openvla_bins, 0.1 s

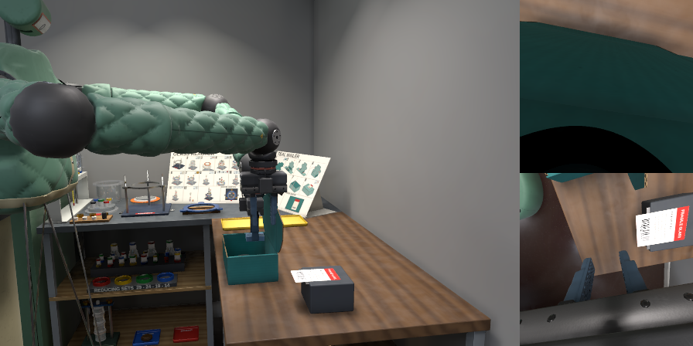R 10 118 1061, 1 99 16, 99 -4 14, 36. L -16 187 1294, 1 99 16, 10 16 -98, 39. Base. Camera 503, -2 -99 -15

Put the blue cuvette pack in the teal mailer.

128 128 128 128 128 128 82 129 129 125 128 127 128 85 128 128 128
